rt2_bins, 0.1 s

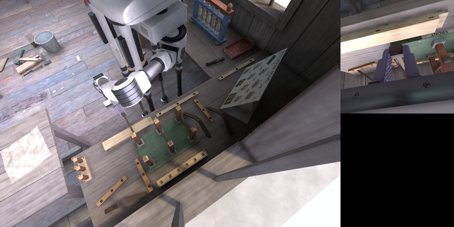R 179 -379 119, 60 -10 -79, 19 98 2, 21. Base. Camera 713 -411 956, -35 26 -90, 68 73 -6

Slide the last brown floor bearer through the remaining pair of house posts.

0 130 128 127 128 128 128 255 128 128 128
